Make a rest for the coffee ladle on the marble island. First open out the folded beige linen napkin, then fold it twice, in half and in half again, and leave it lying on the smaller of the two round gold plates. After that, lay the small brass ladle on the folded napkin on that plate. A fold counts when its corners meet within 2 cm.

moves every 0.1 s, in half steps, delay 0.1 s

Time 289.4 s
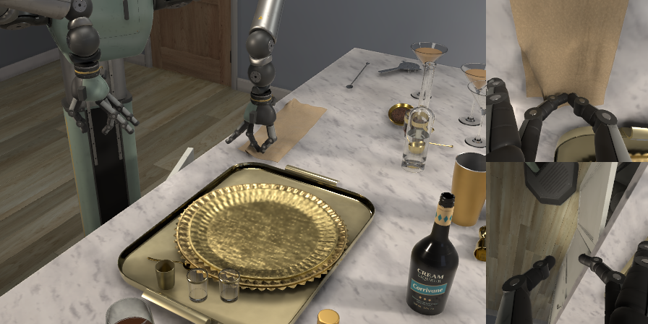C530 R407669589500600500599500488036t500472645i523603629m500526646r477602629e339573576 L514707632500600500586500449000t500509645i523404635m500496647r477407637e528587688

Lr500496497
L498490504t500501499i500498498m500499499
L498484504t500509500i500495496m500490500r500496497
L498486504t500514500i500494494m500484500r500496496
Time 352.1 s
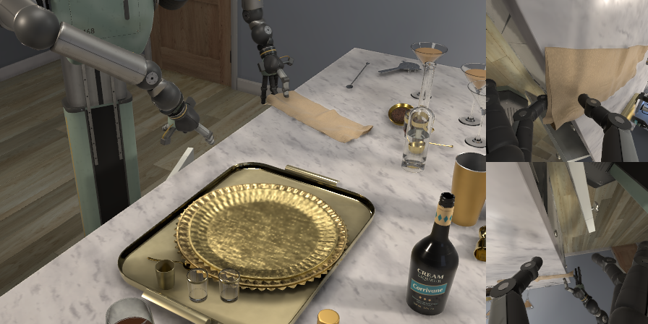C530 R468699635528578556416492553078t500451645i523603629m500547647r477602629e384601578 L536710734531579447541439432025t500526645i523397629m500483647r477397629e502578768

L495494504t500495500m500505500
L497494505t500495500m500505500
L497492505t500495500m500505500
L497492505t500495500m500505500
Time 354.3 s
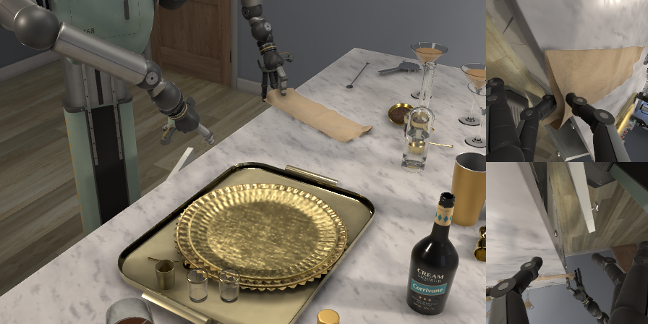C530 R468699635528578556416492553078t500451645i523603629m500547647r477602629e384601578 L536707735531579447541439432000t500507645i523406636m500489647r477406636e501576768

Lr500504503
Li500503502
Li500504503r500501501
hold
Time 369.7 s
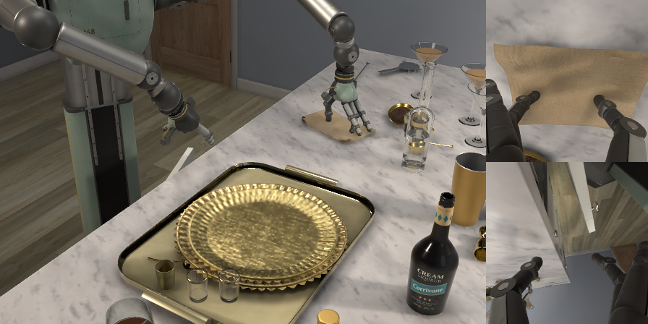C530 R468698635528578556416492553078t500451645i523603629m500547647r477602629e384601578 L579708675501600499440501580086t500553644i523397629m500449647r477397629e532600723

hold
L498500501500502500500t500500501
L496500501500510500500m500501500
L494500502500518500500t500499501
L492500503500526500500
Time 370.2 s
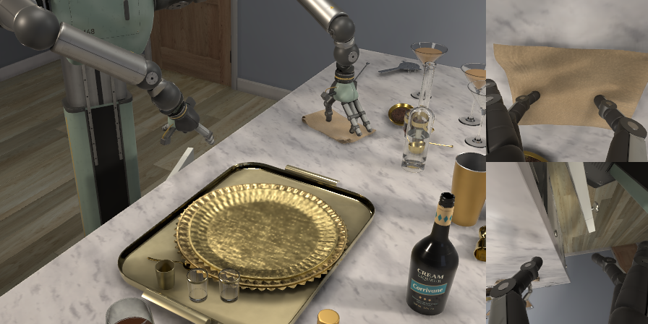C530 R468699635528578556416492553078t500451645i523603629m500547647r477602629e384601578 L579708674501600499444501583086t500553645i523397629m500449647r477397629e532600723

L491502505500532500500
L491500505499536498500
L491500507499538498500
L491500507500538500500
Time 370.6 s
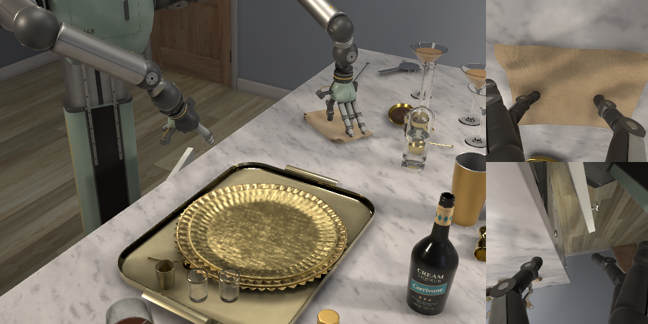C530 R468699634528578556416492553078t500451645i523603629m500547647r477602629e384601578 L578708675500600499465501594085t500552645i523397629m500449647r477397629e532599724

L489502509500538500500
L489500509499538498500
L487500510499538498500
L487502513500538500500
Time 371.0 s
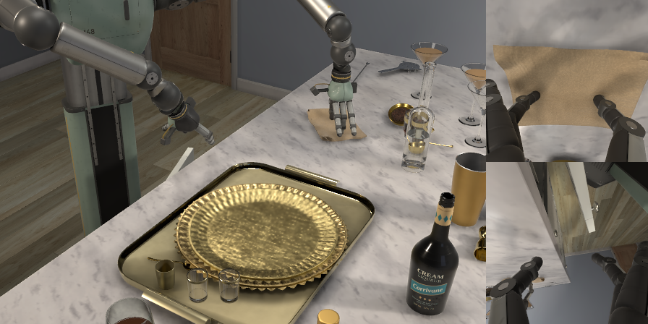C530 R468699634528578556416492553078t500451645i523603629m500547647r477602629e384601578 L577708676500600499492501600085t500552645i523397629m500449647r477397629e532599726

L487502513500540500500
L486500514498538501500
L486500514498538501500
L485502517499538498500
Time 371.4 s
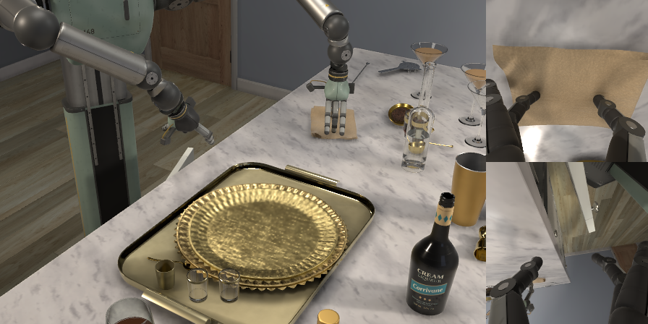C530 R468699634528578556416492553078t500451645i523603629m500547647r477602629e384601578 L574708679500600499520501598085t500552645i523397629m500449647r477397629e531598729

L485502517499538498500t500500499
L484500518500538500500
L485502520498538501500t500501499
L485500520498538501500
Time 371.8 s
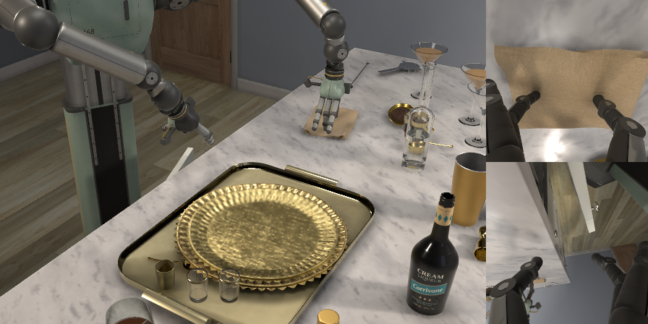C530 R468698635528578556416492553078t500451645i523603629m500547647r477602629e384601578 L572708682500600499547501588084t500551645i523397629m500449647r477397629e530600734

L483500521500538500500t500502500
L482500522500538500500
L482500522500538500500t500502501
L482500522500538500500
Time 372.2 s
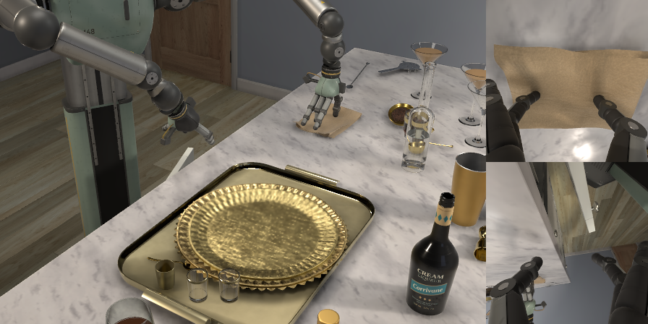C530 R468698635528578556416492553078t500451645i523603629m500547647r477602629e384601578 L569708685499600499570501572085t500552644i523397629m500449646r477397629e529603739

L483500521500532500500
L486502514500518500500
Lm500499500
L495502507501500502500
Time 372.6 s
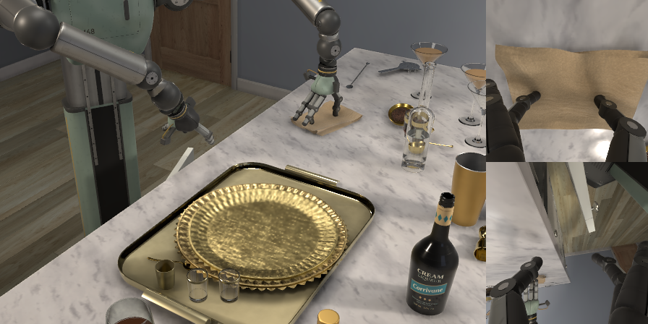C530 R468698635528578556416492553078t500451645i523603629m500547647r477602629e384601578 L568708688500600499582501558086t500554645i523397629m500450646r477397629e528602741

L495502507t500499500
hold
L492500509500506500500m500499501
L485500520500520500500
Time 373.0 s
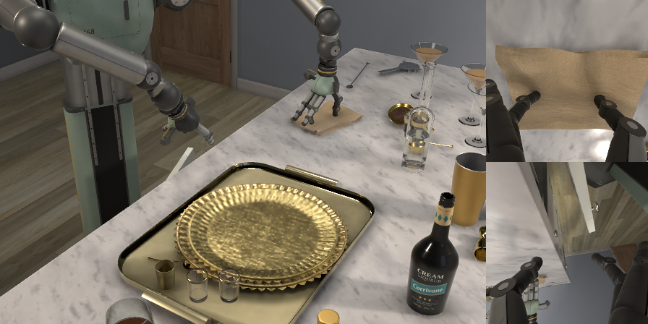C530 R468699634528578556416492553078t500451645i523603629m500547647r477602629e384601578 L568708688500600499582501558086t500553645i523397629m500450646r477397629e528601741

L478500527501532502500
L478500530501538502500t500499500
L479500529500538500500
L481500528500538500500m500499500
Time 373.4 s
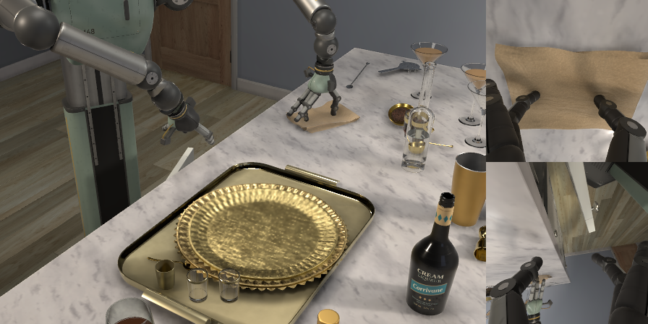C530 R468698635528578556416492553078t500451645i523603629m500547647r477602629e384601578 L565708693499600500593501537086t500553645i523397629m500449647r477397629e526593742

L481500528500538500500t500496500i500501501m500505500r500501501
L481500528500538500500t500493501i500504503m500511500r500504503
L479500529500538500500t500492501i500508506m500511500r500508506
L481500530500538500500t500494500i500506505m500507500r500506505
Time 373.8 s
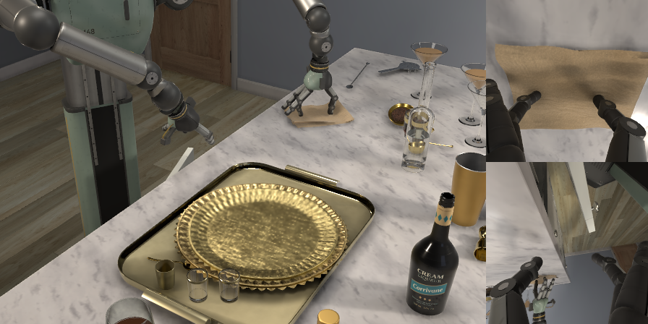C530 R468698634528578556416492553078t500451645i523603629m500547647r477602629e384601578 L561708699499600500600501510077t500550645i523400632m500455647r477400632e524586742

L481502530500538500500t500495500i500506505r500506505
L481502530500536500500i500507505m500501500r500507505
L479500532500538500500t500496500i500503502r500502502
L480500533500538500500i500499499r500499499
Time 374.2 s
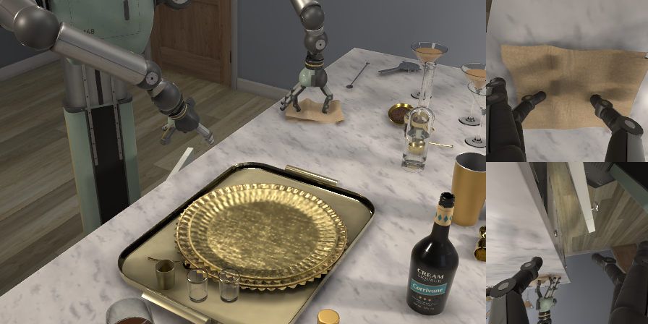C530 R468698634528578556416492553078t500451645i523603629m500547647r477602629e384601578 L558708705499600501598501482070t500546645i523408638m500459647r477408638e522580742

L480500533500538500500t500496500
L480500533500538500500i500496497r500496497
L479500535500536500500i500496497r500496497
L479500535500536500500i500496497r500496497
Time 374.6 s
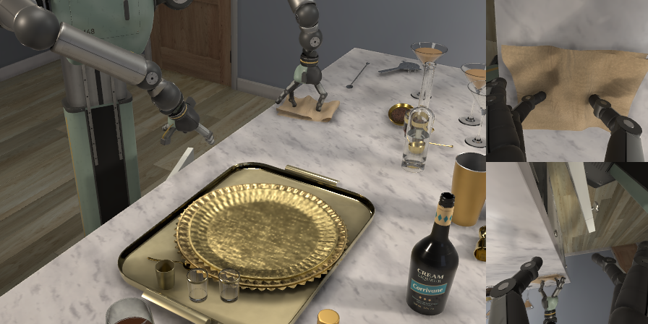C530 R468699635528578556416492553078t500451645i523603629m500547647r477602629e384601578 L554708711499600501589501455067t500544645i523405636m500459647r477405635e519574742

L478500537500532500500i500496497r500497497
L475500545500522500500r500497498
L474500548500514500500i500498498
L475500545r500498498
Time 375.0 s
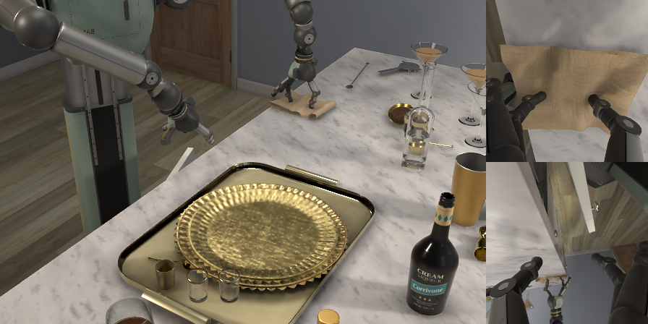C530 R468699634528578556416492553078t500451645i523603629m500547647r477602629e384601578 L550708720499600501579501438067t500544645i523401632m500459647r477401632e517570742

L479500535i500498499
L486500518
Lr500499499
hold
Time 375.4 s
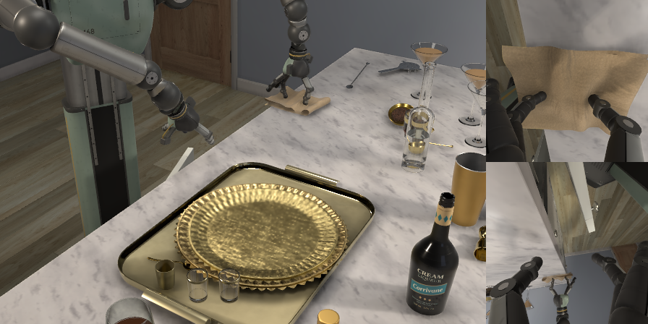C530 R468698635528578556416492553078t500451645i523603629m500547647r477602629e384601578 L547708725499600501577501437066t500543645i523399631m500459647r477400631e515568743

hold
hold
L498496501
L498492501
L498488501
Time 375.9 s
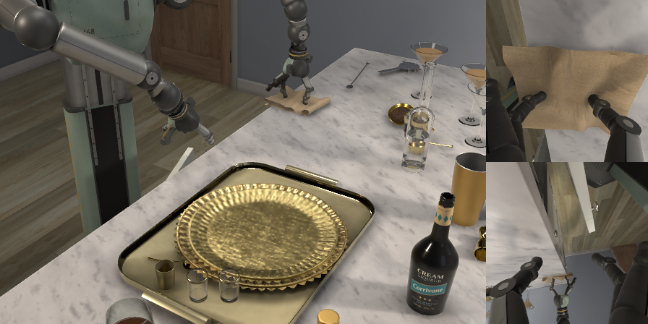C530 R468699635528578556416492553078t500451645i523603629m500547647r477602629e384601578 L547707726499600501577501437066t500543645i523399631m500459647r477400631e515568743

L497490500
L497494500t500503500i500498498m500497500r500498498
Lt500507500m500493500
Lt500510500m500491500
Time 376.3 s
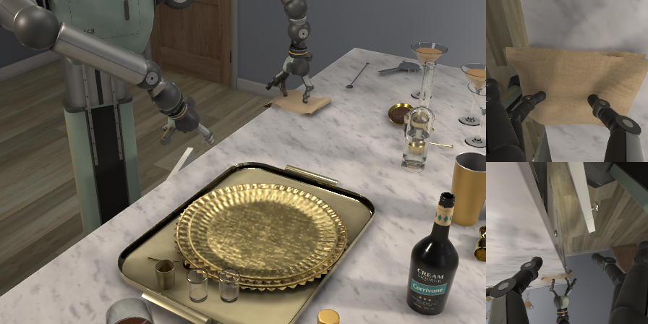C530 R468698635528578556416492553078t500451645i523603629m500547647r477602629e384601578 L547706725499600501578501437071t500545645i523398630m500456647r477399630e515567743

hold
Lr500499500
hold
hold
